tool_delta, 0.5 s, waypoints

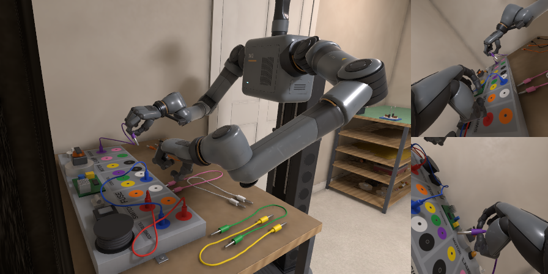R -262 247 851, -62 75 -22, -36 -52 -77, 1, tips 15 33 108, 25 56 109, 6 45 63, -14 42 56. L -90 271 600, -41 87 28, 71 50 -50, 9, tips 17 -28 107, 26 -64 109, 6 -44 75, -13 -40 67. Base. Camera 408, 1 28 96, 100 -4 0

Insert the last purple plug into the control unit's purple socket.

R510543530480469479499t503510496i499492496m500500500r500500500 L500500500500500500501t500500500i500499500m500500500r500500500 B500500500
